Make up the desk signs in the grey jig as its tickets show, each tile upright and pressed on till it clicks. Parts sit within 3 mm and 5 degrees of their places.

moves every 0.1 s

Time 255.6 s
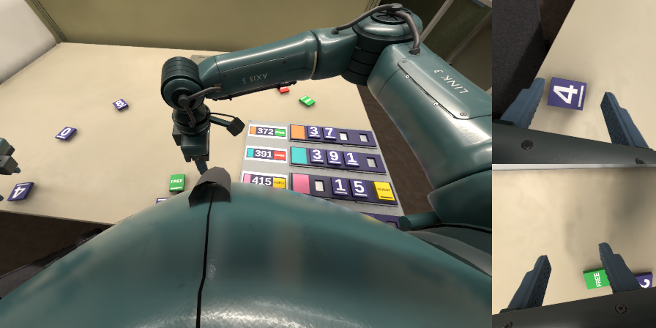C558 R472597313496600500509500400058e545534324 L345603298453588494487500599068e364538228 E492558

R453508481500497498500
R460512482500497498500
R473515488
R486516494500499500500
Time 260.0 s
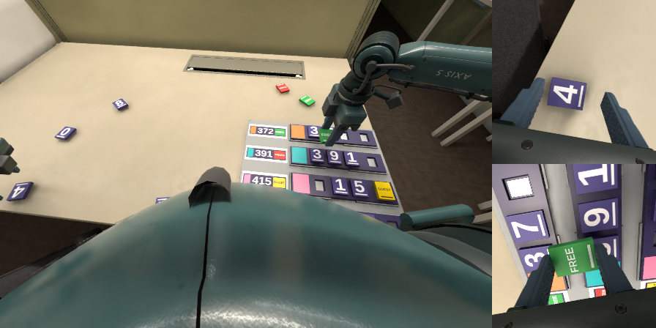C558 R559596334499600500495500400048e618534291 L345603298453588494487500599068e364538228 E492558

R552500514500503499500e516497473
R552501514500502499500
R551501515500502500500
R548503514500502500500
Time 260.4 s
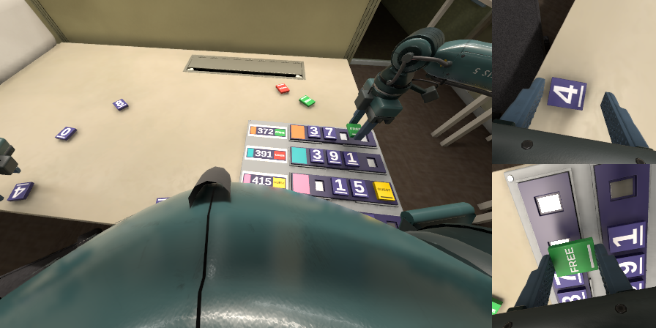C558 R582597341499600500491499400048e624534281 L345603298453588494487500599068e364538228 E492558

R543506512500502499500
R531508509
R519509505
R509506502501501500500
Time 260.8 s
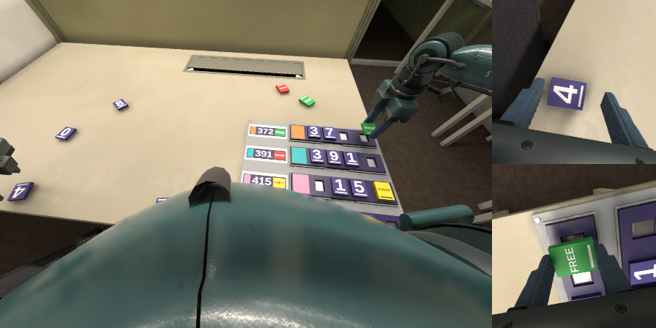C558 R593600344500600500490500401048e626535277 L345603298453588494487500599068e364538228 E492558

hold
R499500500500500500500
hold
R499501500
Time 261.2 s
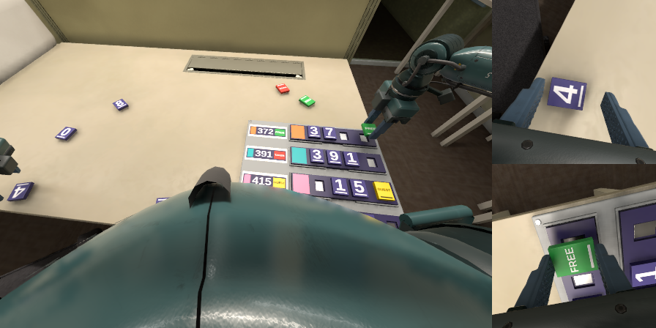C558 R594601344500600500489500401048e626535277 L345603298453588494487500599068e364538228 E492558

R500506500
R500512500
R500513499
R500512499
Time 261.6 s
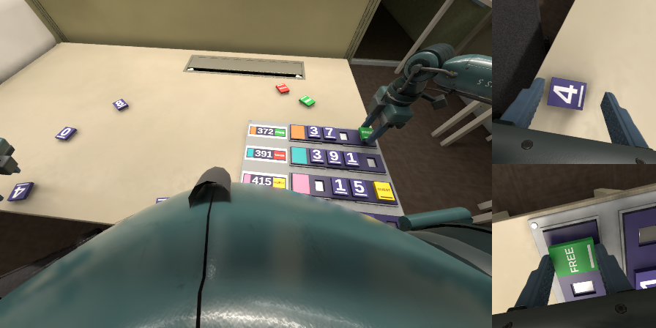C558 R594605344500600500489500401048e626536278 L345603298453588494487500599068e364538228 E492558

R500508500
R500505500
R500505500
R501509499
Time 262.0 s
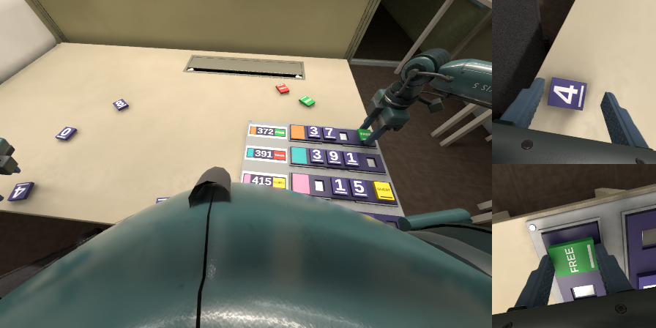C558 R594607344500600501489501401048e626536278 L345603298453588494487500599068e364538228 E492558

R502517497498500500500
R503524496496500500500
R503523496
hold
hold
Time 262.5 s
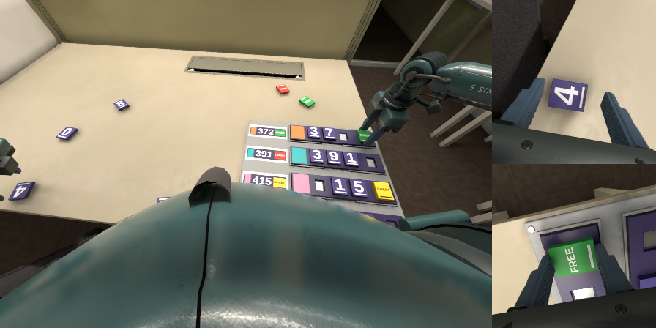C558 R595608344500600500489500401048e626537279 L345604298454588494487500599068e364538229 E492558

hold
R501512498498500500500
R500502500500500500500
R500499500
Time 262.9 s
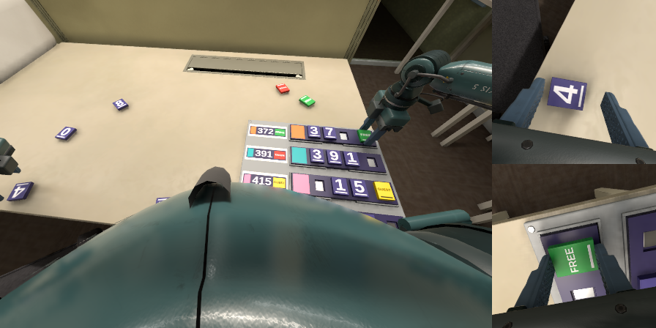C558 R594608343500600500489500401048e626536277 L345603298453588494487500599068e364538228 E492558

R500497501
hold
hold
hold
R499498500
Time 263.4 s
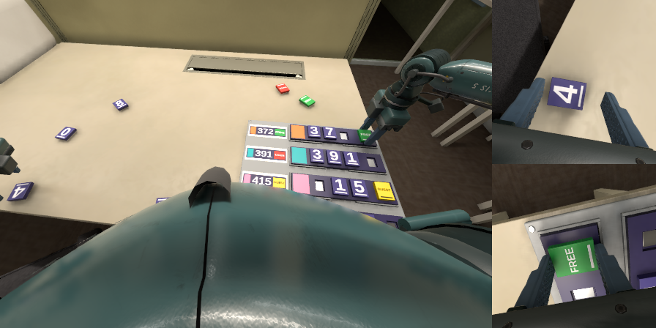C558 R594607344500600500489500401048e626536278 L345603298453588494487500599068e364538228 E492558

R499497500
hold
hold
hold
R500501500
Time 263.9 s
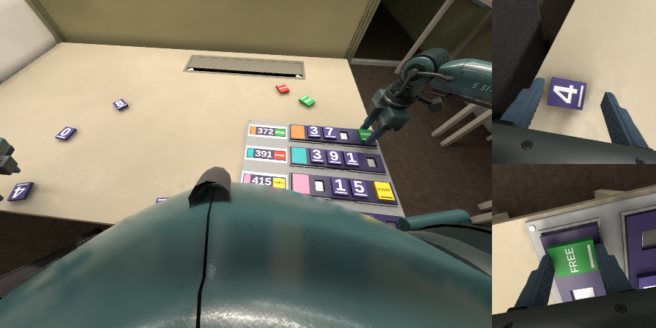C558 R594607343501600500489500401048e626536278 L345603298453588494487500599068e364538228 E492558

R500503500500500501510
hold
hold
R500501500
R500500500
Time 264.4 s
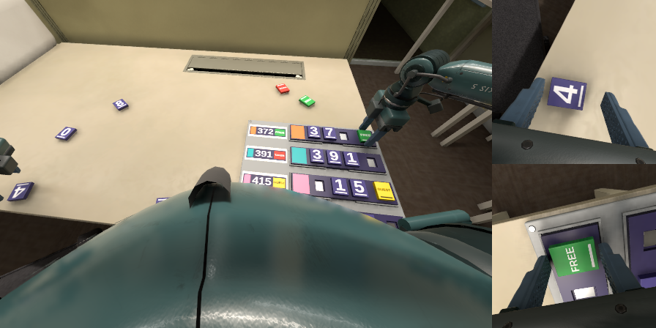C558 R594608344500600500489500401058e626536278 L345603298453588494487500599068e364538228 E492558

R500493500
R498485501501501500500
R491479510502505501500
R483477519503509502500
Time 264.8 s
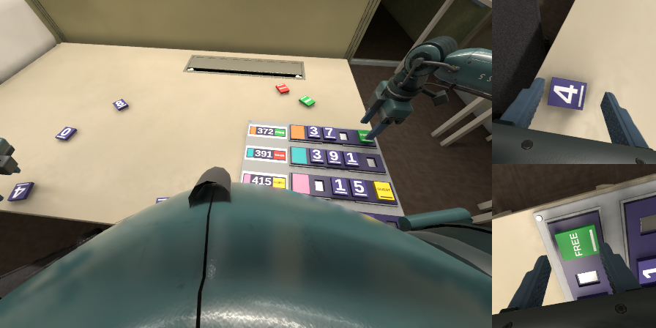C558 R591601347499600502484502401058e625536278 L345603298453588494487500599068e364538228 E492558

R476483528505513503500e490493521 Le499500500
R472490533506515503500
R470496535506516504500
R469499535506516505500
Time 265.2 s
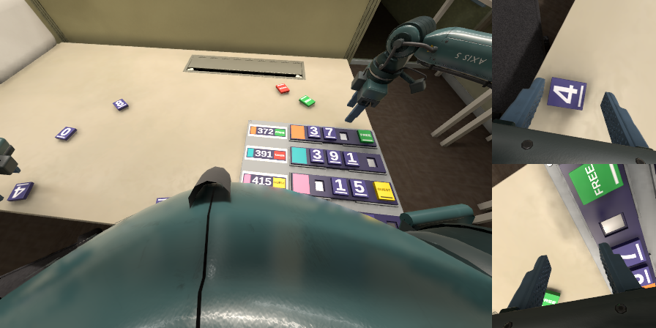C558 R579597361495599511462508408058e620534289 L345603298453588494487500599068e364538228 E492558

R469500535507516505500
R469500535507516506500
R470500536506516506500
R470500536506516506500
